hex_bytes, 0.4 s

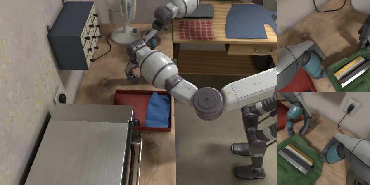R 29 978 1209, 16 97 -16, -99 15 -8, 0, tips 20 52 154, 28 66 156, 5 63 154. L -24 991 1027, 50 86 3, 84 -48 -24, 46, tips 22 -25 153, 30 -91 154, 6 -91 154. Base. Camera 1855, -3 74 67, 100 4 0

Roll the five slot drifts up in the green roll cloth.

800800800800800800FFF80080080080080080080080080080B83F8068A47EF834B9B8027B180080086880580185F7FF800800800
